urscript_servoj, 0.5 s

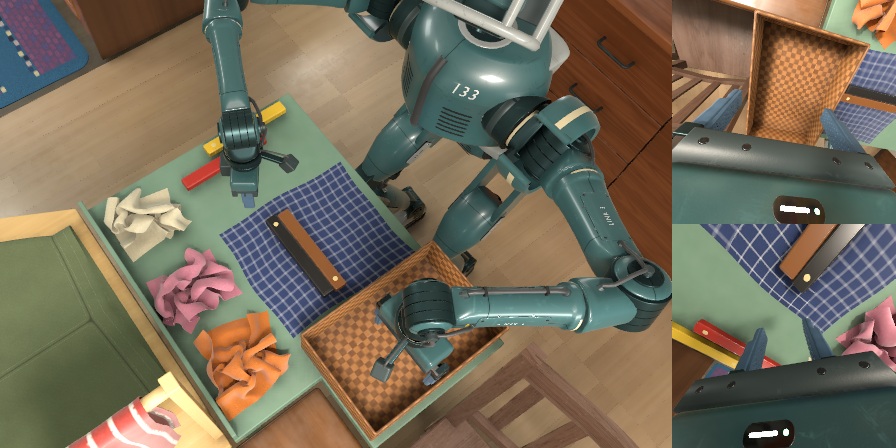R joints 101 31 -100 96 -81 84 -79, 470 -109 79, 0 1 -100, 60 80 1, 50. L joints 128 56 -114 93 111 -97 34, 460 328 205, 0 0 -100, 0 -100 0, 110. Torso joints 246. Base. Camera 734 437 1212, -28 -31 -91, -79 61 4
servoj([1.7611, 0.5415, -1.7403, 1.6798, -1.4117, 1.4738, -1.3854]) # right
rq_move(138) # right
servoj([2.2329, 0.9835, -1.9960, 1.6247, 1.9299, -1.6932, 0.5870]) # left
rq_move(0) # left
set_torso([0.246])
set_base([0.000, 0.000, 0.0000])

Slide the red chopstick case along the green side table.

servoj([1.7538, 0.6690, -1.7631, 1.6730, -1.4303, 1.4741, -1.8525]) # right
rq_move(145) # right
